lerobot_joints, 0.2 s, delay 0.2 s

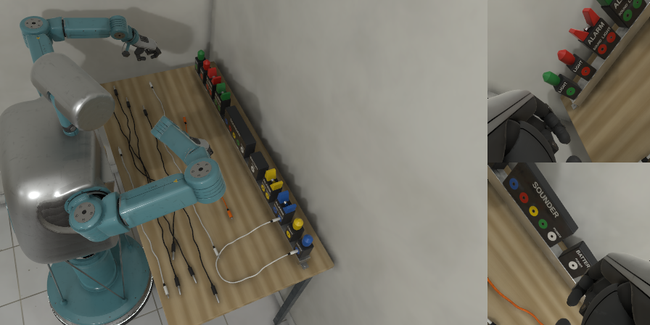R joints 118 13 -106 118 66 -91 102, 455 -38 154, 0 -21 -98, 100 1 0, 10, tips 18 29 106, 18 64 108, 6 44 74. L joints 77 99 -70 108 73 -52 13, 452 550 155, 0 21 -98, -100 0 0, 9, tips 18 -30 106, 18 -64 108, 7 -44 75. Torso joints 249. Base. Camera 129 -805 1295, 33 50 -80, 90 -42 11
{"right_j1.pos": 117.6, "right_j2.pos": 12.8, "right_j3.pos": -105.7, "right_j4.pos": 117.7, "right_j5.pos": 65.9, "right_j6.pos": -91.1, "right_j7.pos": 101.9, "right_grip.pos": 10, "right_thumb_x.pos": 17.9, "right_thumb_y.pos": 29.2, "right_thumb_z.pos": 106.3, "right_index_x.pos": 18.0, "right_index_y.pos": 64.5, "right_index_z.pos": 108.1, "right_middle_x.pos": 6.5, "right_middle_y.pos": 43.9, "right_middle_z.pos": 73.7, "left_j1.pos": 77.1, "left_j2.pos": 99.2, "left_j3.pos": -69.8, "left_j4.pos": 108.3, "left_j5.pos": 72.9, "left_j6.pos": -51.9, "left_j7.pos": 13.1, "left_grip.pos": 10, "left_thumb_x.pos": 17.6, "left_thumb_y.pos": -29.7, "left_thumb_z.pos": 106.2, "left_index_x.pos": 17.8, "left_index_y.pos": -64.3, "left_index_z.pos": 107.7, "left_middle_x.pos": 6.6, "left_middle_y.pos": -43.9, "left_middle_z.pos": 74.5, "t1.pos": 248.6, "forward.pos": 0.0, "left.pos": 0.0, "turn_left.pos": 0.0}

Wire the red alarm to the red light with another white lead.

{"right_j1.pos": 116.3, "right_j2.pos": 12.5, "right_j3.pos": -106.8, "right_j4.pos": 117.7, "right_j5.pos": 64.3, "right_j6.pos": -90.8, "right_j7.pos": 102.6, "right_grip.pos": 11, "right_thumb_x.pos": 18.0, "right_thumb_y.pos": 29.0, "right_thumb_z.pos": 106.4, "right_index_x.pos": 18.0, "right_index_y.pos": 64.5, "right_index_z.pos": 108.1, "right_middle_x.pos": 6.5, "right_middle_y.pos": 43.9, "right_middle_z.pos": 73.5, "left_j1.pos": 76.1, "left_j2.pos": 99.0, "left_j3.pos": -70.9, "left_j4.pos": 108.2, "left_j5.pos": 71.7, "left_j6.pos": -50.0, "left_j7.pos": 14.1, "left_grip.pos": 10, "left_thumb_x.pos": 17.5, "left_thumb_y.pos": -29.5, "left_thumb_z.pos": 106.2, "left_index_x.pos": 17.8, "left_index_y.pos": -64.3, "left_index_z.pos": 107.7, "left_middle_x.pos": 6.6, "left_middle_y.pos": -43.9, "left_middle_z.pos": 74.6, "t1.pos": 248.7, "forward.pos": -0.2, "left.pos": 0.4, "turn_left.pos": 0.0}
